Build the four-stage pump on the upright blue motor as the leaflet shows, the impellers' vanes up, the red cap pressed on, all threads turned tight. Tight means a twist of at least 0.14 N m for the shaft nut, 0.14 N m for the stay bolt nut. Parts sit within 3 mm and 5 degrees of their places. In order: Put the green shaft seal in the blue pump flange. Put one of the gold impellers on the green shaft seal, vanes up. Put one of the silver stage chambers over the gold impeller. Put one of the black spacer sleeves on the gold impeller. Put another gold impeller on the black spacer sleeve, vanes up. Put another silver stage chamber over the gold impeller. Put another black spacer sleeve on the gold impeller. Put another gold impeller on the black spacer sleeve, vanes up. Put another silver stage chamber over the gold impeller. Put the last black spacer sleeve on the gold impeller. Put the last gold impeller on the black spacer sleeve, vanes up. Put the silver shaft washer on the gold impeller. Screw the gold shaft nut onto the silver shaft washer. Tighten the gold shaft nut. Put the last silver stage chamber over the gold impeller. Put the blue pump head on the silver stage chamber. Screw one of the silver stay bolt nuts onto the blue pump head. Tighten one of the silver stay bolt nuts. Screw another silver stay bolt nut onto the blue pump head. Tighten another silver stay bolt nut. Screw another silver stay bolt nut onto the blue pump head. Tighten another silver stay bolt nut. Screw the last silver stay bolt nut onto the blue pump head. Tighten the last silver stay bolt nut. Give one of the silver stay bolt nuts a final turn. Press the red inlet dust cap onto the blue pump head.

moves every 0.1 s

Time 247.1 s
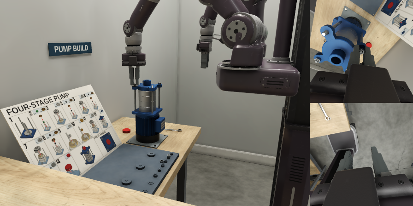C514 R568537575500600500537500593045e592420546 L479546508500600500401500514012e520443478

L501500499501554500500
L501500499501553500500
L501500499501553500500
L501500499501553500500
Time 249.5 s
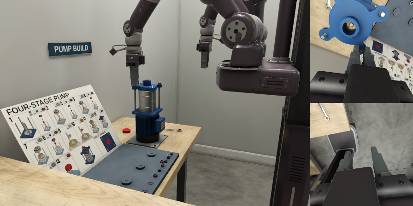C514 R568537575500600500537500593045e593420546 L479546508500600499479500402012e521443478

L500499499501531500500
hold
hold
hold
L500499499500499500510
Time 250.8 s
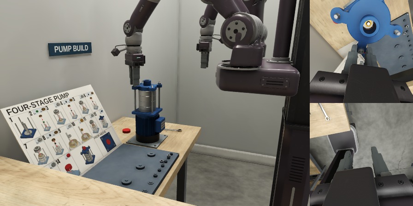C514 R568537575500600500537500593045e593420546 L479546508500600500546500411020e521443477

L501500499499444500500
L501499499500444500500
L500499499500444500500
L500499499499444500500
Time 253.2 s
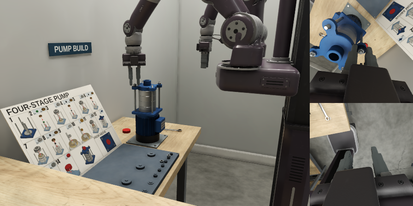C514 R568537575500600500537500593045e593420546 L479546508500600500401500487020e521443477

L501500499500504500500
L500499499500513500500
L500499499500524500500
L500499499500538500500
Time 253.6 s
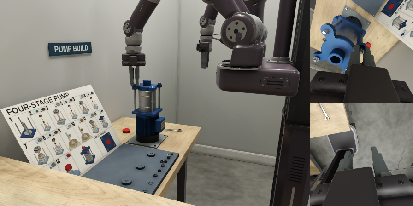C514 R568537575500600500537500593045e593420546 L479546508500600500400500506012e521443478

L500500499501549500500
L501500499501555500500
L501500499501556500500
L501500499501556500500
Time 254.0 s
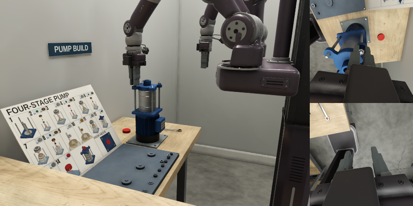C514 R568537575500600500537500593045e592420546 L479546508500600500433500575012e521443477

L501500499500556500500
L501500499500556500500
L501500499501556500500
L501500499500556500500
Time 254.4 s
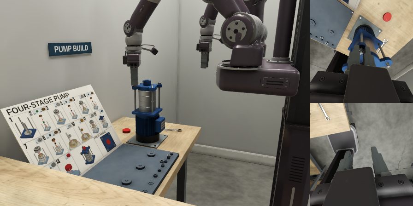C514 R568537575500600500537500593045e593420546 L479546508500600500500500600012e521443477

L501500499500556500500
L501500499500556500500
L501500499500556500500
L501500499501556499500
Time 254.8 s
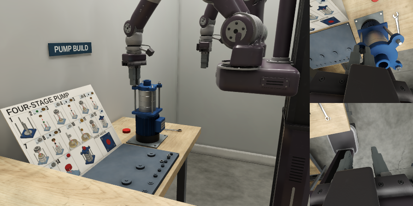C514 R568537575500600500537500593045e593420546 L479546508499600500574501567012e521443478

L501500499501556499500
L500500499501556500500
L500500499500556500500
L500500499501556500500
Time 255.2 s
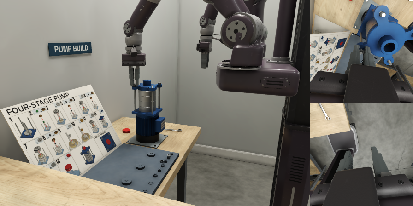C514 R568537575500600500537500593045e593420546 L479546508500600500599500490012e521444478

L500500499501556500500
L500500499501556500500
L500500499501556500500
L500500499501556500500
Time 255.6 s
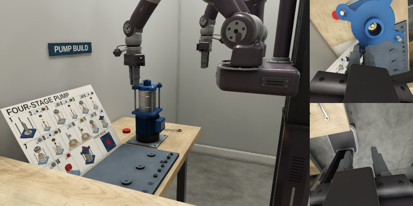C514 R568537575500600500537500593045e592420546 L479547508500600500550500414012e521444477

L500500499501556500500
L500500499501556500500
L500500499501553500500
L500500499501533500500
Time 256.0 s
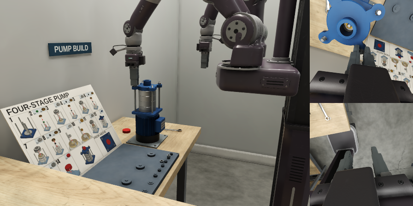C514 R568537575500600500537500593045e592420546 L479547508500600499471500404012e521444478

L500500499501512500500
hold
hold
L500500499501498500510
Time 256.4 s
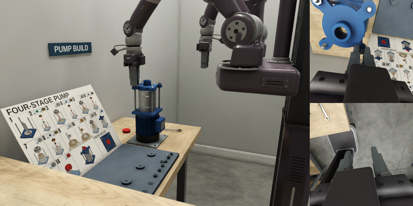C514 R568537575500600500537500593045e592420546 L479547508500600500461500408012e521444477

L500500499500495500508
L500499499500487500500
L501498500500476501500
L501499499500462501500
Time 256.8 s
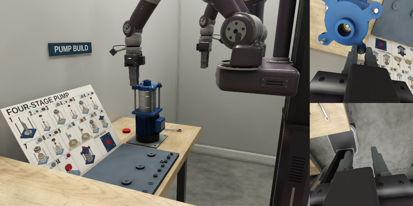C514 R568537575500600500537500593045e593420546 L479547508500600500474500403020e521444478

L501499499500450500500
L501499499500445500500
L500499499500444500500
L500499499500444500500
